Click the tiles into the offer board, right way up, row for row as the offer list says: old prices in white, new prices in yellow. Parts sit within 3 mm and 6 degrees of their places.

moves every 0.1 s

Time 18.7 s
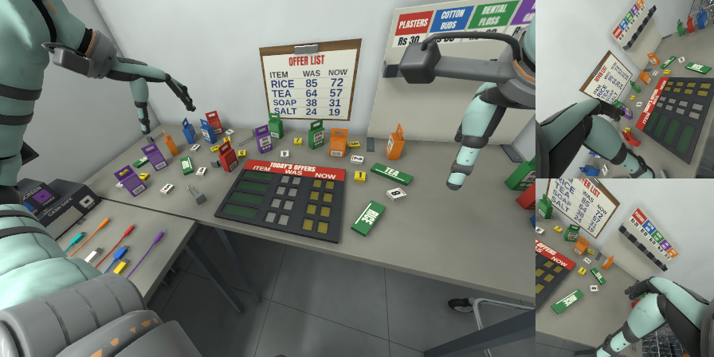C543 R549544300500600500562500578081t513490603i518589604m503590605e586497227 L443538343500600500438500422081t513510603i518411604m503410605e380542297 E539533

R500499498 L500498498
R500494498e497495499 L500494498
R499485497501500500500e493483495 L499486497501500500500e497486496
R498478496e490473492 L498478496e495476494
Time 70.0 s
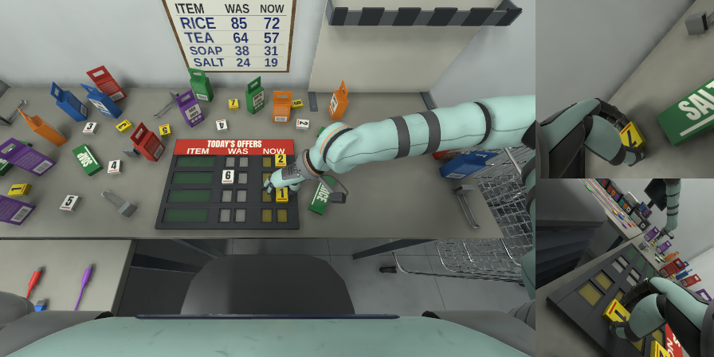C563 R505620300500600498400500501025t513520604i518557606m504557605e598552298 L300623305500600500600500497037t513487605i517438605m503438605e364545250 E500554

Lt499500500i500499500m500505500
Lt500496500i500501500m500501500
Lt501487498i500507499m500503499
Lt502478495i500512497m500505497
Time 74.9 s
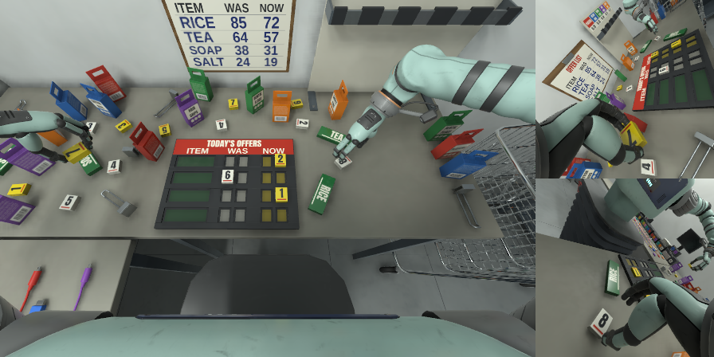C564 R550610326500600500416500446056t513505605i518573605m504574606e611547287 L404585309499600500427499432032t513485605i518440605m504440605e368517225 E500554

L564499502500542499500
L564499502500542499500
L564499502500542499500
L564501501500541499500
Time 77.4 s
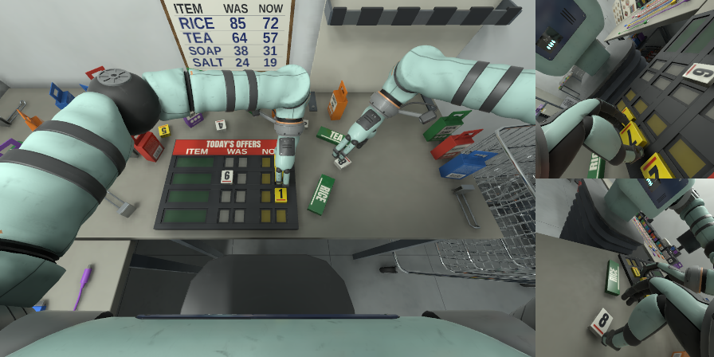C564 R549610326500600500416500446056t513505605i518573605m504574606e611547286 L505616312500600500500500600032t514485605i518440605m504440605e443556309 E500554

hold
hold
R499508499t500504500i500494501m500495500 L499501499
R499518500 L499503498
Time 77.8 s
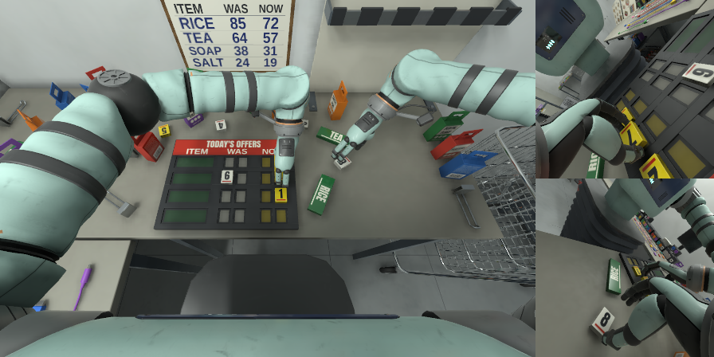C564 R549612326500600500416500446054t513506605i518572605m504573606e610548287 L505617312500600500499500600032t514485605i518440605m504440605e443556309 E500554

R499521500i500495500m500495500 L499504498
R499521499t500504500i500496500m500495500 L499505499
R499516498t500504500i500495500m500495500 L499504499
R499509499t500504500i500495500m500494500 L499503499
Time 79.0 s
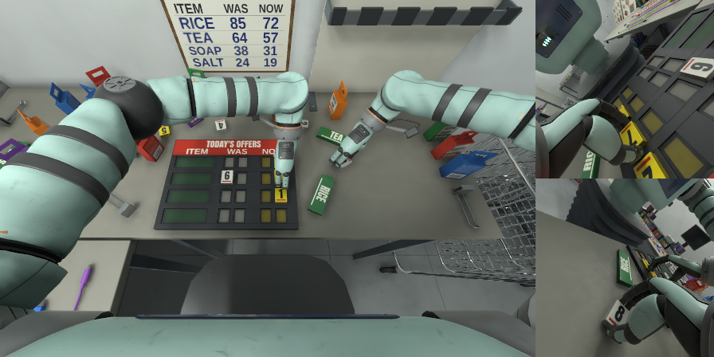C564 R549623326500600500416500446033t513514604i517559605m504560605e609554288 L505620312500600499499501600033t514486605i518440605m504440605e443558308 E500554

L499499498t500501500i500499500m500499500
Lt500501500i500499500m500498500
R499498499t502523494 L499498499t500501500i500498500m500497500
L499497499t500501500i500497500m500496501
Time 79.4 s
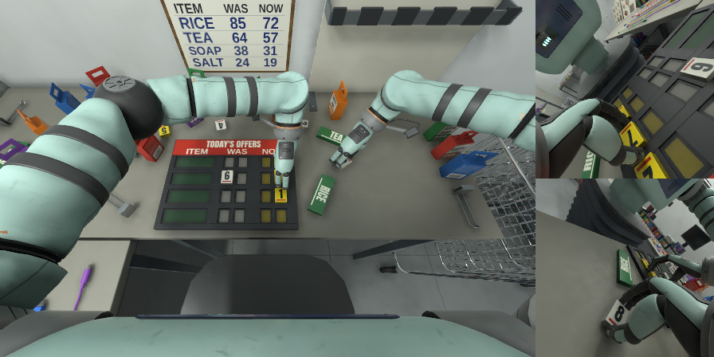C564 R549623326500600500416500446033t513514604i518559605m504560605e609554287 L505619312500600500499500600037t514488605i518438605m504439605e443558308 E500554

L499496499t500503500i500495500m500493501
L499492499t499503500m500492501
L499488497t498502500i500497500m500493500
L499491486497500500500t499499500m500498500
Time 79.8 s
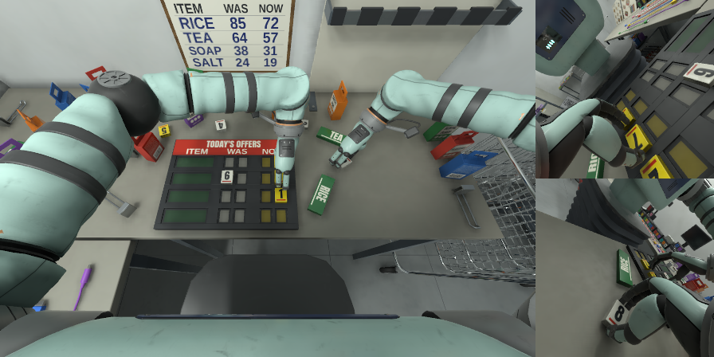C564 R549623326500600500416500446033t513514604i518559605m504560605e609554288 L505616311500600499499501600045t513490605i518434605m504431605e442557309 E500554

L499496476494500500500
L499502483495500500500m500502500
L499507494
L500510498
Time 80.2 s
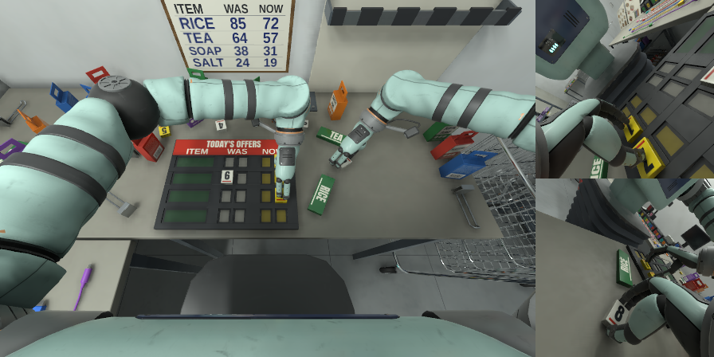C563 R549623327500600500416500446033t513514604i518559605m504560605e609554288 L505617306500600494499506600044t514490604i518434605m504433605e441558309 E500554

L499512499t499499500
L498512499
hold
L498511500t498497501
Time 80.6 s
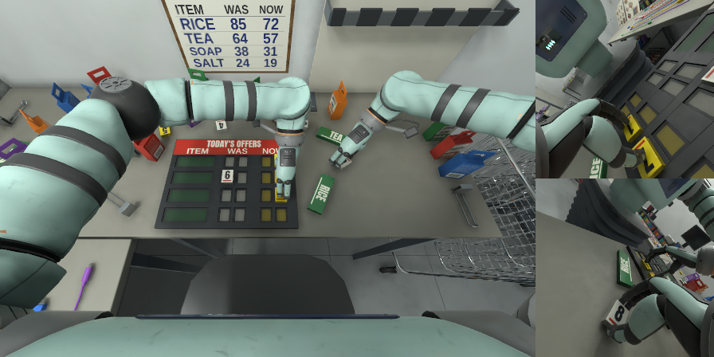C563 R549623327500600500416500446033t513514604i518559605m504560605e609554289 L505618306500600497499503600044t514490604i518434605m504433605e442559309 E500554

hold
R499496500 L498509499t497501501i500496500m500497500
R499488500 L498502499t497506501i500493500m500493500
R498478499500502500500e503485499 L497493499t497507501
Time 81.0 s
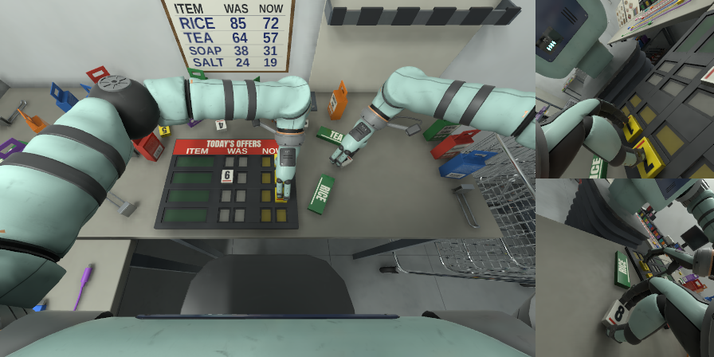C564 R549620327500600500416500446033t513514604i518559605m504560605e609553288 L505617306500600496499504600050t513491605i518429605m504428605e441558309 E500554

R493473497500510500500 L494487500497498499500t497508500
R486473494500518500500 L489482500499495499500t500503500
R478482490500528500500 L474473502500488500500e465481501
R472493488500537499500 L458465505500480500500t501499500e445475498
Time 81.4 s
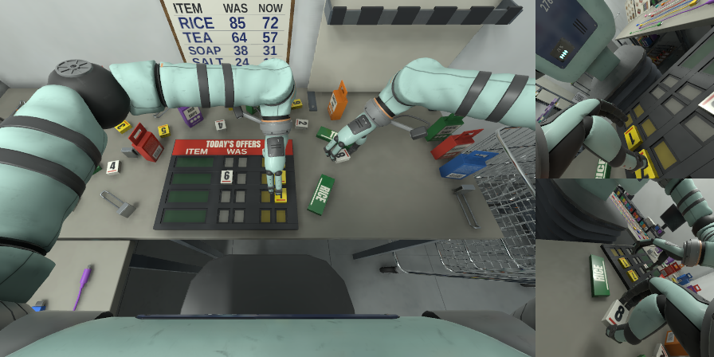C564 R542611324501600500402501478033t513514604i518559605m504560605e613545284 L497607307501600495486505599057t512496605i518427605m504426605e432553309 E500554

R468498488501541499500 L445462508500474500500e430475489
R467499488501541500500 L437463509500471500500e425475478
R468499488500537501500 L438465509500471500500e431475470
R469499486500533502500e491504511 L441468508499472501500e440477464
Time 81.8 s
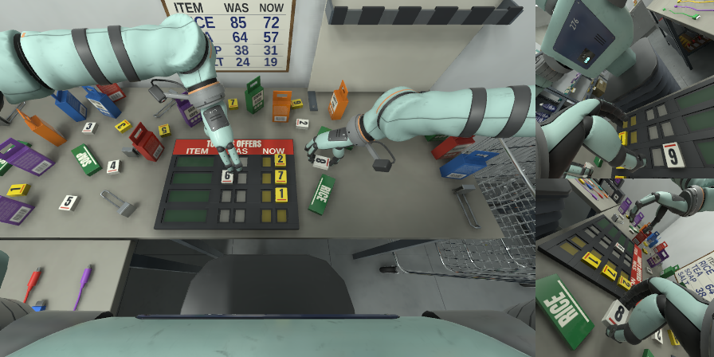C564 R529611318502600500407502536033t513514604i518559605m504560605e613539284 L471592311504600497446504584056t512495605i518427605m504426605e401541300 E500554

R469499486500532501500e490525513 L441475509499472501500e446481459
R469499488501532501500t503523495 L439484510500470501500e451485454
R468499489501532501500 L437492510500469501500e457489451
R467498489501531501500 L435497509500469501500e465490451
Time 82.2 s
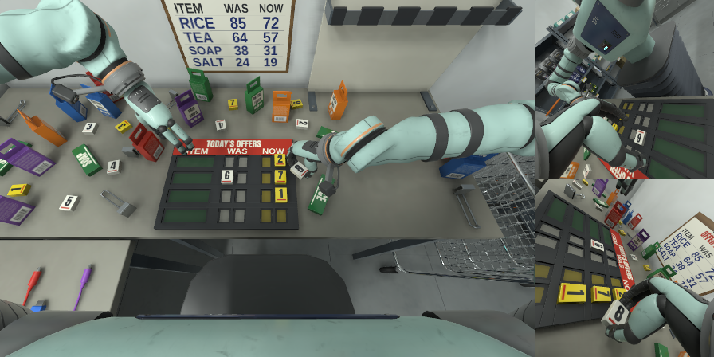C564 R515611313501600500434501575033t514514605i518559605m504560605e605550292 L444586315504600499414504550056t512495605i518427605m504426605e378534279 E500554

R466498488500528500500 L435499510500470501500
R467499487500526500500 L436499510500470502500
R468500488501524500500 L438501509500469502500
R469499488501522500500 L439503509500469502500
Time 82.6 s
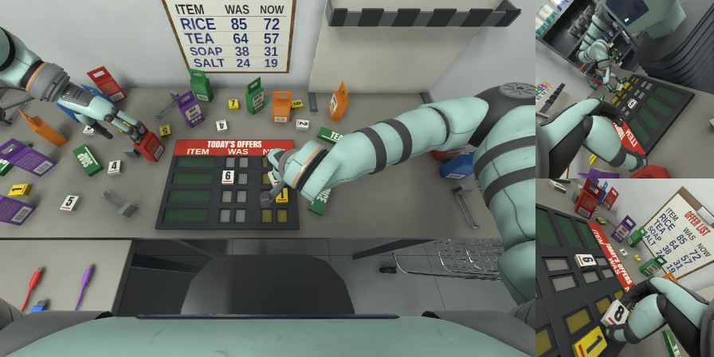C563 R502612309500600500463500593033t514514605i518559605m504560605e583557305 L419587320503600500401503511056t512495605i518427605m504426605e368530259 E500554

R469498487500519500500 L438511510500469502500
R469498487501517500500 L438521510500470501500
R469499488501515500500 L438528510500470501500
R470499488500513501500 L439532510500469502500
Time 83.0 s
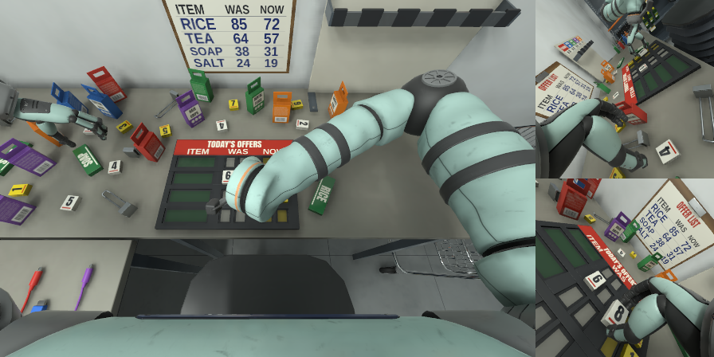C563 R486612303501600500491500600033t514514605i518559605m504560605e558556310 L387598325502600500409502458056t512495605i518427605m504426605e366530249 E500554

R476502490500510501500 L444531509500472502500
R484506493500506500500 L452529508500476502500e498516503
R492509495 L467522505500483501500e498517503
R498510497500501501500 L484513503500490501500e499512502
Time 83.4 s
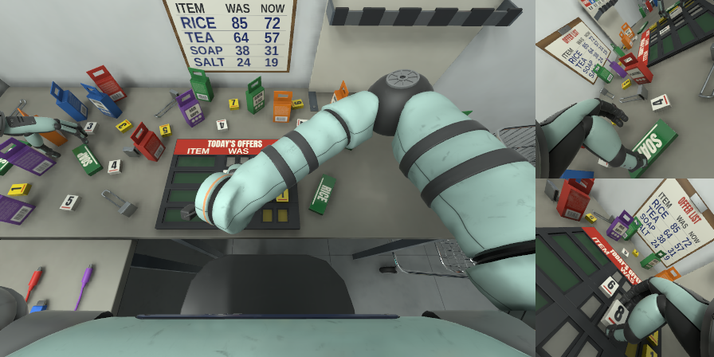C564 R479615300501600500499500600033t514514605i518559605m504560605e545556309 L368609328501600500427501432056t512495605i518427605m504426605e365535249 E500554

R501506499 L495505501
L500501500501499501500
R501499499 L502499499
hold
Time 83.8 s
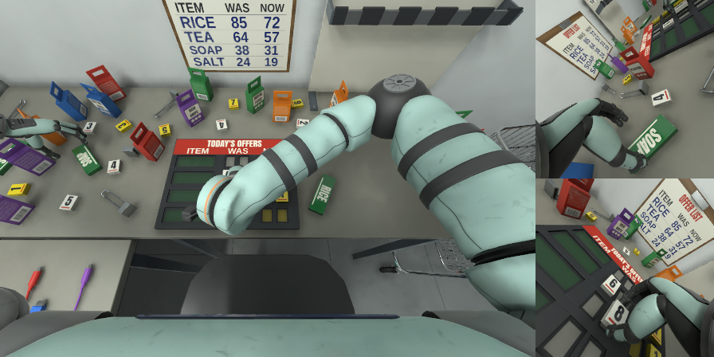C564 R479616300500600500500500600033t514514605i518559605m504560605e545557309 L367610328500600500429500430056t512495605i518427605m504426605e365536249 E500554

hold
hold
L502498500
R502498499 L504497500
hold
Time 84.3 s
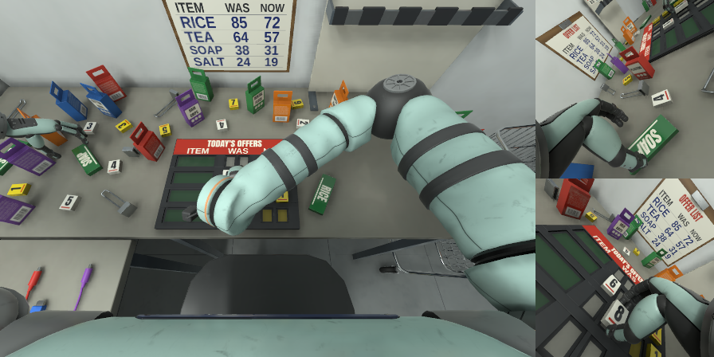C564 R479616300500600500499500600033t514514605i518559605m504560605e545557309 L367610328500600500429500430056t512495605i518427605m504426605e365536249 E500554

R502499499 L502498499
hold
hold
R502500499 L501508499t501501500i500502501m500501500
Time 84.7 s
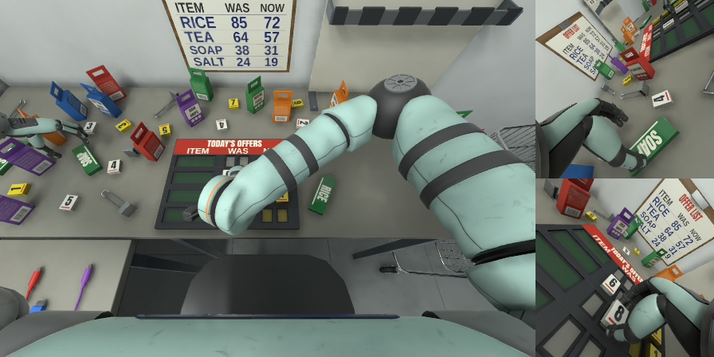C564 R480616300500600500499500600033t514514605i518559605m504560605e545557309 L368610328500600500429500430056t512495605i518427605m504426605e365536249 E500554

R503503499500499500500 L501518499t501497500i500506501m500505500
R503505499 L501522499i500506500
R502505499e501505499 L501521499m500505500e499520505
R501504499 L500516499t500497500i500505500m500505500e499520503
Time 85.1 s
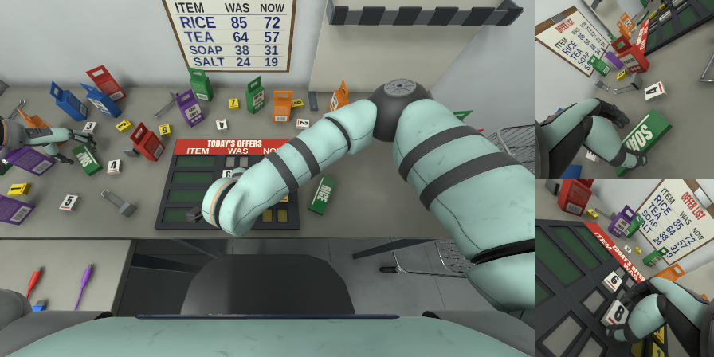C564 R480619300500600500499500600033t514514605i518559605m504560605e546559309 L368620328500600500428500430048t513493605i518433605m504431605e365542251 E500554

R500502499 L501510498t500497500i500505500m500505500
R501501499 Lt500497500i500505500m500505500
L501499499t500496500i500506500m500505500
R501499499 Lt500496500i500505500m500505500
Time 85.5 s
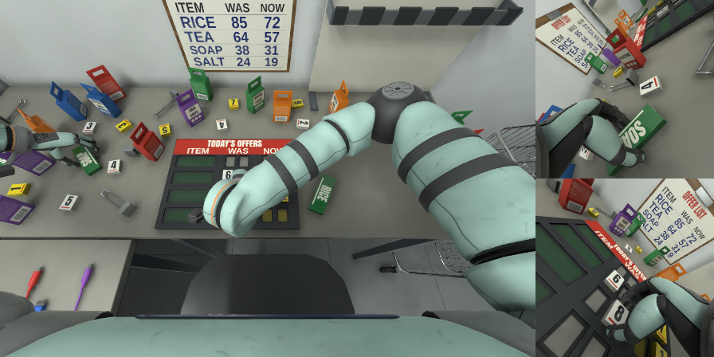C564 R480620300500600500499500600033t514514605i518559605m504560605e546560309 L368623328500600500429500430040t513490605i518438605m504436605e365545251 E500554

Lt500496500i500506500m500505500
Rt501523494i498485496 Lt500501500i500501500m499505500
Lm499506500
Lt500491499i499506499m500502499
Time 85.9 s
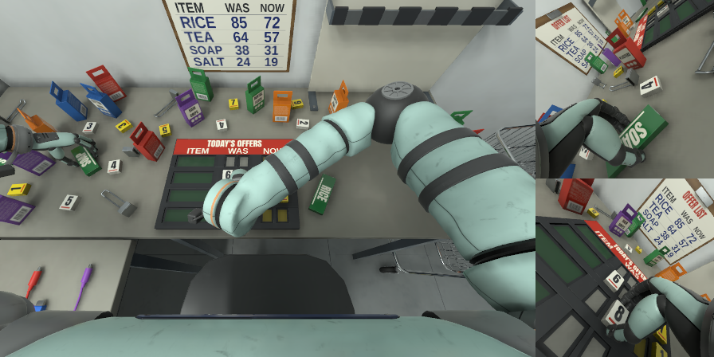C564 R480620300500600500499500600033t514514605i517559605m504560605e546560309 L367623328500600500429500430036t513490605i518441606m503442606e365545251 E500554

Lt501480497i499512497m500503498
Lt501474494i499515495m501505497
L501498498
Lt502476494i500516495m500508497
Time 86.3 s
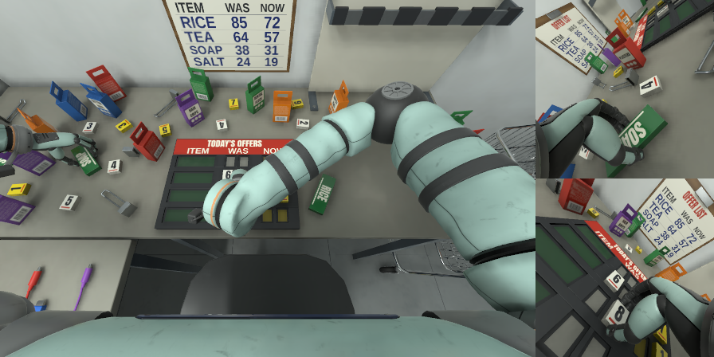C564 R480620300500600500498500600032t513515604i517559605m504560605e546560309 L367623328500600500429500430033t512487605i518442605m504441605e365544251 E500554

hold
hold
Rt500512498i500492498m500496499
R501498499t500501500i500499500m500499500
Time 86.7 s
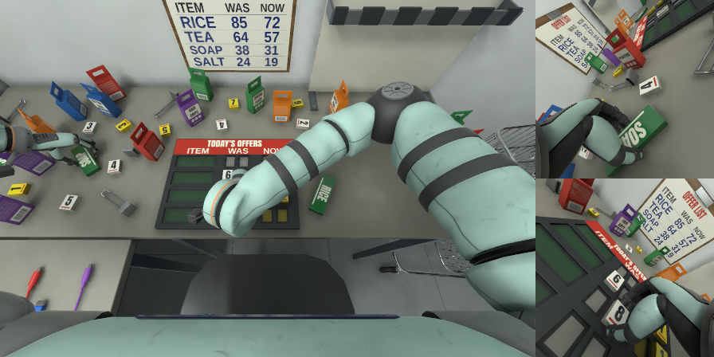C564 R480620300500600500498500600033t513514604i517559605m503560605e546560309 L367623328500600500429500430033t512487604i519442605m503441605e365544251 E500554

Rt500499500i500501500m500501500
R501497499t500499500i500502500m500502500
R501496499t500499500i500502500m500503500
R501495499t500498500i500503500m500503500
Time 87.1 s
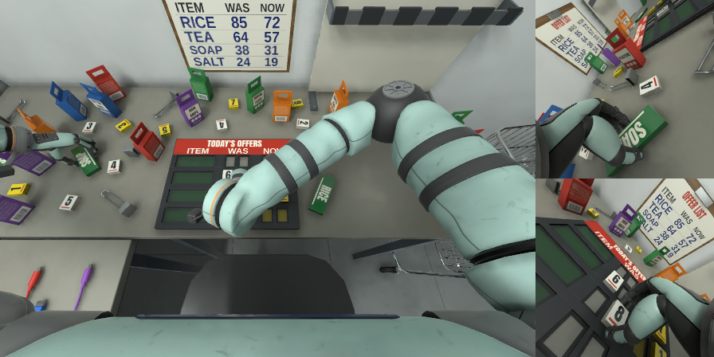C564 R480619300500600500499500600038t513512605i517562606m503562606e546560309 L367623328500600500429500430033t512487604i519442605m503441605e365544251 E500554

R501492499t500496500i500506500m500505500
R501488501t500498500
R501490511503500500500t499501500i501503500
R500495521506500501500
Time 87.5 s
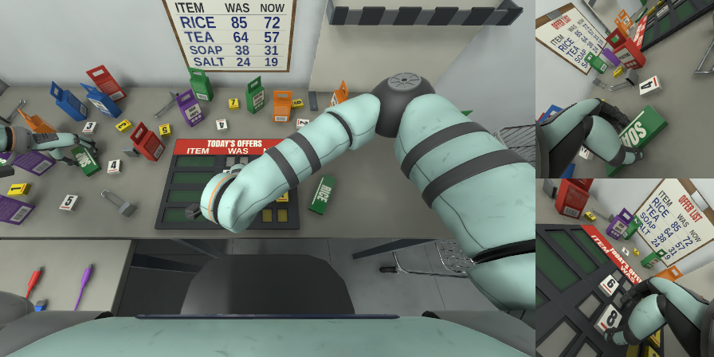C564 R480616303500600502499498600045t513510605i517567606m503567606e547557309 L367623328500600500429500430033t512487604i519442605m503441605e365544251 E500554

R500502515
R501508504502500500500t500501500
R501510499
R501511498 L500498499
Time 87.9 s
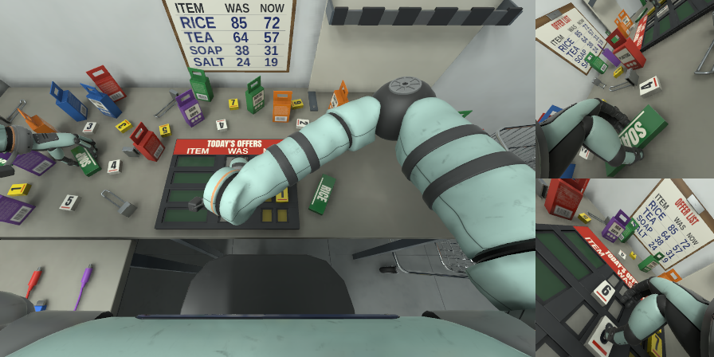C563 R480617307499600506499494600043t512511604i518567606m503567606e548559309 L367623328500600500429500430033t512487604i519442605m503441605e365545251 E500554

R502511499
L501499501499500500500
hold
Rt502499501
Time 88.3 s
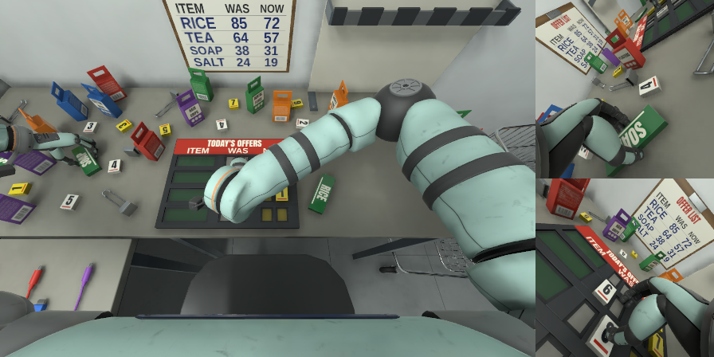C563 R480618308499600504498496600043t512512604i518567606m503567606e548559310 L367623329500600500429500430033t512487604i519442605m503441605e365545253 E500554

R502508500t502497501i500502500m500503500 L501496500
R502501499t502496501 L501487499
R502491500 L502477498500502500500e499491493
R503481502502500500500t501496501e499494500 L508466493500508500500t503476495i498517495e499486490
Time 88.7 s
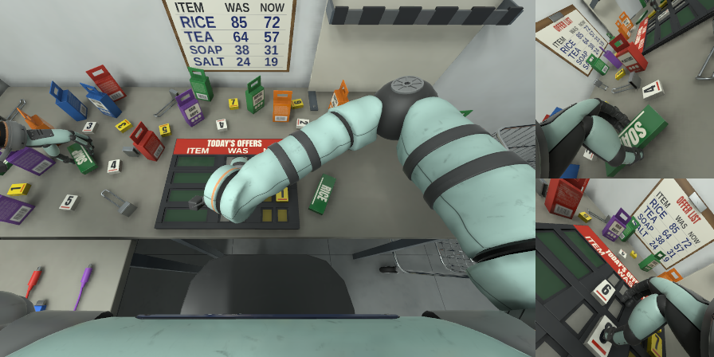C564 R480616307499600505499495600048t513509605i518569606m503569606e548558309 L368618328500600499428500431033t512487604i519442605m503441605e364542250 E500554

R507474506t500499500e509485503 L516460485501515500500
R518468518500501500500t499501500e523478504 L527471477501524500500
R529465532500503500500e537480502 L535487471500533500500
R537478542499504500500e546493498 L540497469499538499500
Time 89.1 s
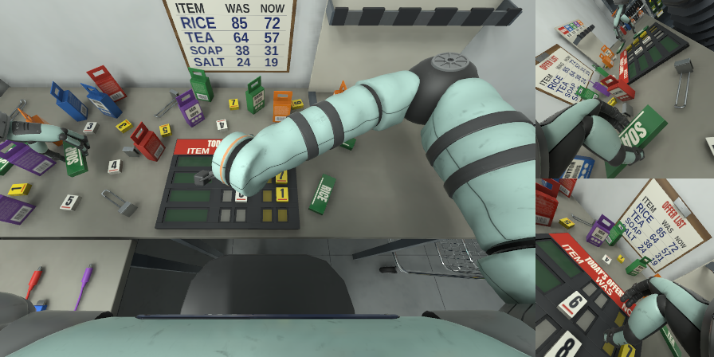C563 R487603316499600505501495600048t513508605i518569606m503570606e559550311 L378607319499600501408500460032t513487605i517442605m503442605e365535246 E500554

R541492549498504500500e547505494 L542499470499539499500
R542498551499504500500 L543499473499539500500
R542498550499504500500 L544499475500540500500
R543498550499504500500 L546499477500540499500
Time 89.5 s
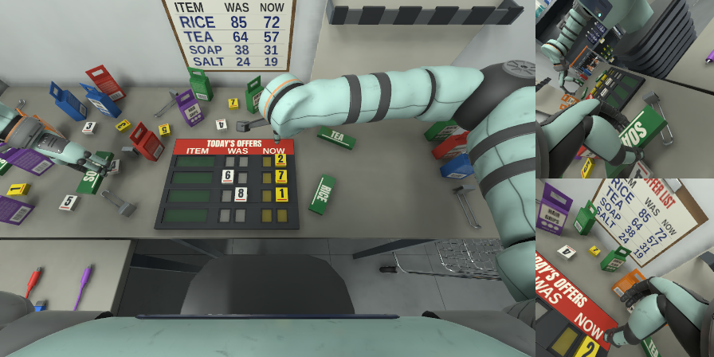C564 R505601338500600502507498600048t513509605i518569606m503570606e578552307 L397607307499600501402499519032t513487605i517442605m503442605e364536247 E500554

R542501549499504500500 L547498480499540499500
R537511544500504500500 L548499484499540500500
R532519537500503500500 L549499488499540500500
R521519524 L550499492499539499500e517524544
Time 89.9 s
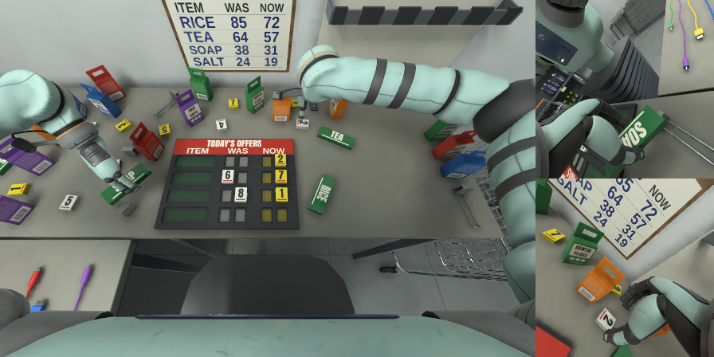C564 R521606359500600500512500599048t513509605i518569606m503570606e587555303 L417607300499600500430499572032t513487605i517442605m503442605e367546259 E500554

R510514511501501500500 L551499494500539499500e524520549
R504507502 L550499495500538500500e531517552
R501501499 L547500496500535500500
R500498499500500500500 L538509498500527499500
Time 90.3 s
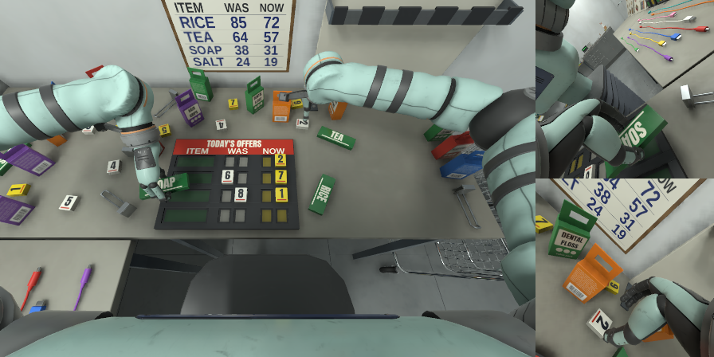C564 R524610362500600500513500599048t513509605i518569606m503570606e587558303 L439608298500600500481500598032t513487605i517442605m503442605e379553281 E500554

L526518499500519499500
L513518499500510500500t501476494m501507498
L504513498
L501506498
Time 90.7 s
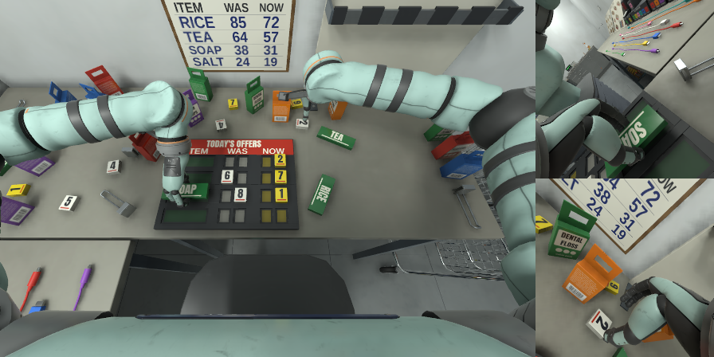C564 R524610362500600500513500599048t513509605i518569606m503570606e587558303 L446615298500600500500500600032t513487605i517442605m503442605e387560287 E500554

hold
hold
hold
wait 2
L499499500
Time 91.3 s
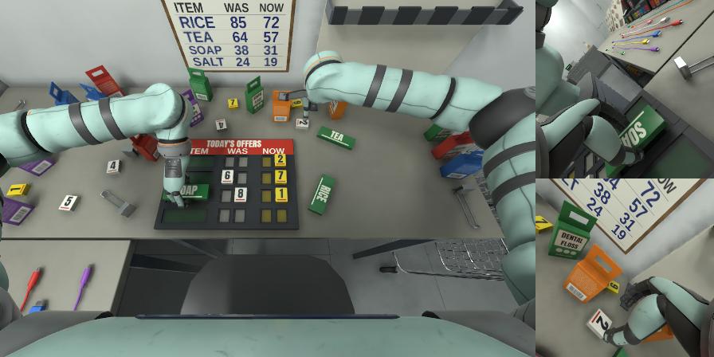C564 R524610362500600500513500599048t513509605i518569606m503570606e587558303 L446616298500600500499500600032t512487604i517442606m504442605e387561287 E500554

hold
hold
hold
R500508498t500504500i500495500m500495500 L500501498
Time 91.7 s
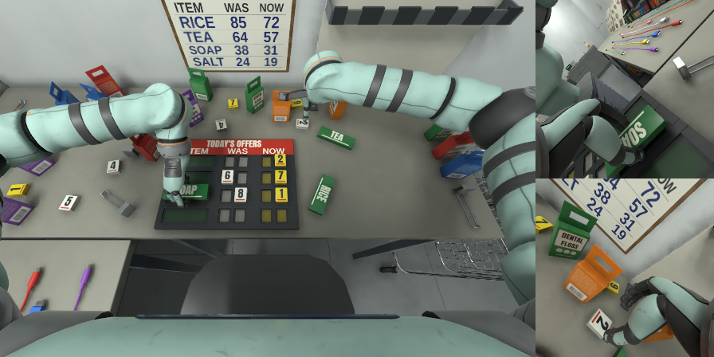C564 R524610362500600500513500599048t513509605i518569606m503570606e587558303 L446616299500600500499500600032t512487604i517442606m504442605e387561287 E500554

R500518498 L500503497501500501500
R500522498i500495500m500495500 L500504497
R501522498t500504500i500494500m500494500 L500505498
R501517498t500505500i500494500m500494500 L500504499
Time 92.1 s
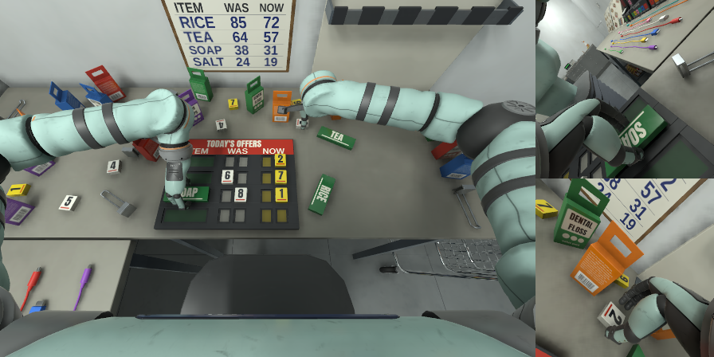C564 R524621361500600500513500599036t513514605i518562606m503562606e586563302 L445619298499600501499499600032t512487604i517442606m504442605e387562287 E500554

R500510498i500494500m500494500 L500503499
R500503499t500505500i500494500m500494500
Rt500505500i500494500m500494500 L501500499
Rt500501500i500498500m500494500
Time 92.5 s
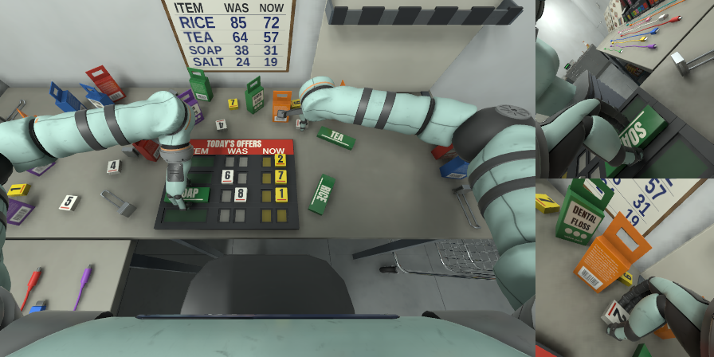C564 R524622361500600500513500599027t513517605i518556606m503556606e585565302 L446620298499600501499499600032t512487604i517442605m504442605e387563287 E500554

Rt500509498i500494498m500497498
Rt501518495i499490496m500496497
Rt502525492i499486495m500494497
Lt501482497i500513497m500506499
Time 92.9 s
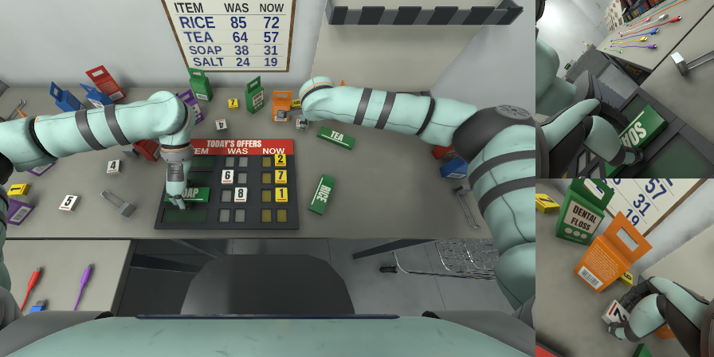C564 R524623361500600500513500599025t513519604i517556605m503556605e585565302 L446620298499600501499499600033t512487604i517442606m504442605e387563287 E500554

Rt502523493i500485495m501492497 Lt500494499i500504499m500502499
L500499499t500501500i500499500m500499500
L500498499t500501500
Lt500501500i500498500m500498500
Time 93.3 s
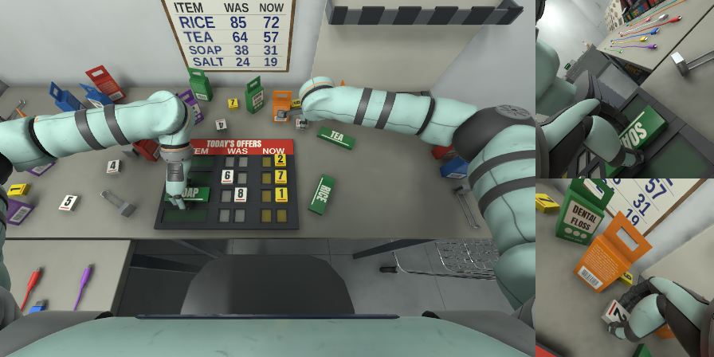C564 R524623361500600500513500599025t513519604i519555605m504556605e585565302 L446619298499600501499499600037t512490605i518441606m504440605e387563287 E500554

L500497499t500501500i500497500m500497500
L500495499t500504500i500492500m500493500
L501491499t501503500
L501489497t501500500
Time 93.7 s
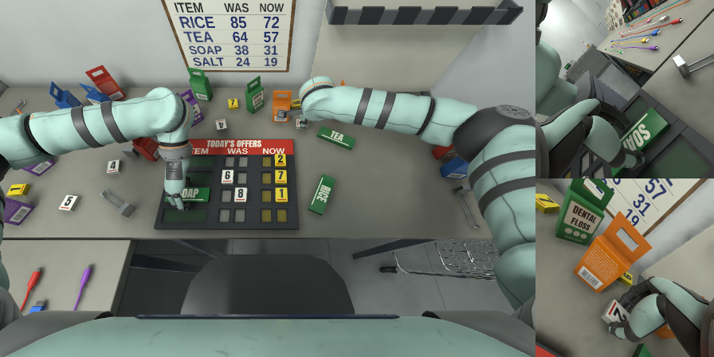C564 R524622361500600500513500599025t513519604i519555605m504556605e585565302 L446617298499600501499499600046t512492605i518434606m504434605e387562287 E500554

L501491487497500500500t501497500
L501496478494500500500
L500503484t500497500
L500508494
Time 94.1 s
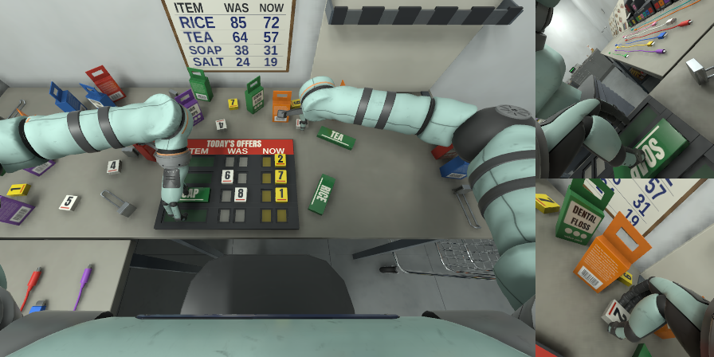C564 R524622361500600500513500599025t513519604i519555605m504556605e585565302 L446617292499600496499504600044t513490604i518433606m504433605e385561286 E500554

L501509498499500500500
L500512499
L499512499
L499511499
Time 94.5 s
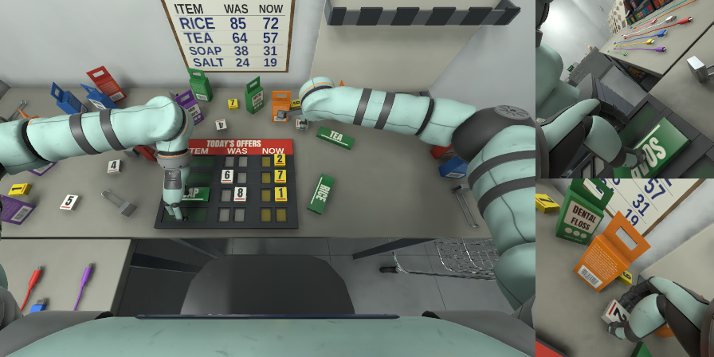C563 R523623362500600500513500599025t513519604i519555605m504556605e585565303 L446618293499600498499502600045t515490604i518433606m504433605e385562287 E500554

Lt497497501
R499499500
R499497500 L499509499t496500501i500497500m500496500
R500489500 L499502499t496505501i500494500m500493500
R499477499 L499493499t496506501
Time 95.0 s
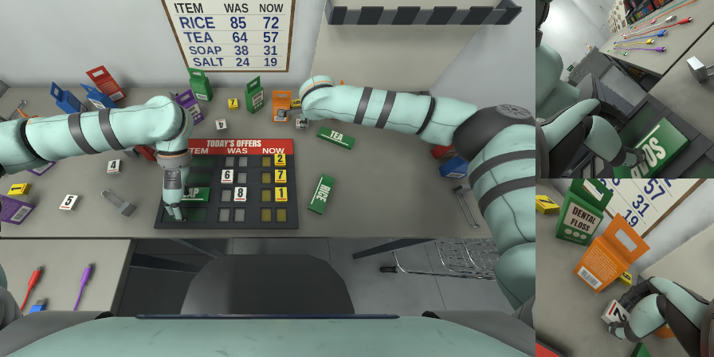C564 R524621362500600500513500599025t513519604i519555605m504556605e585564302 L446617292499600498499502600047t514490605i518430606m504430605e385562286 E500554

R497460496500498500500e504477503 L499489499t496507500
R494449490500494500500e506470503 L499486500499498500500t500503500
R485456476500486500500 L496481503500490500500
R475470464500478500500t503522493 L490477509499481500500t502499500
